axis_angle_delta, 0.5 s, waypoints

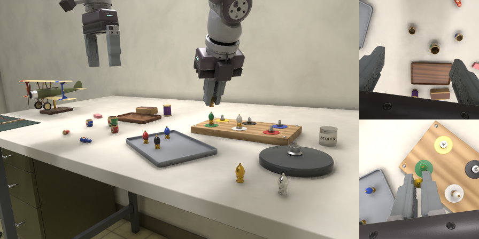R 619 -13 93, 27 43 -86, 84 -54 0, 12. L 485 234 188, 0 0 -100, 0 100 0, 94. Camera 103 -427 188, 68 70 -21, 71 -71 -4

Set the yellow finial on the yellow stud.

right position: 5.2 0.0 -2.2; rotation: 0.00 -0.05 -1.00 9.9; gripper: 0.0
left position: 0.0 0.1 0.0
